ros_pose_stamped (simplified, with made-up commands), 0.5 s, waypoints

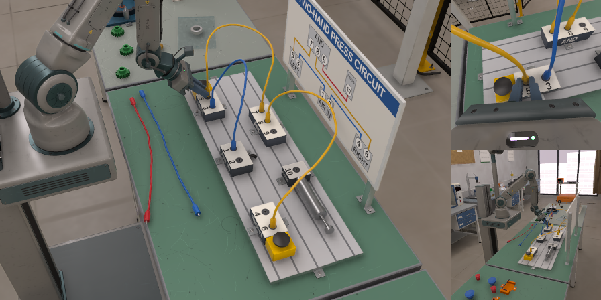R 494 161 874, 69 -12 -71, -17 -99 0, 14. Camera 132 -1070 1928, 23 66 -72, 94 -33 0
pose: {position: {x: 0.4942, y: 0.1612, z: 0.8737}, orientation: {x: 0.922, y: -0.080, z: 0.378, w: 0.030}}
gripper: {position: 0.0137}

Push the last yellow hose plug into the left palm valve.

pose: {position: {x: 0.4932, y: 0.1602, z: 0.8622}, orientation: {x: 0.924, y: -0.078, z: 0.373, w: 0.034}}
gripper: {position: 0.0000}
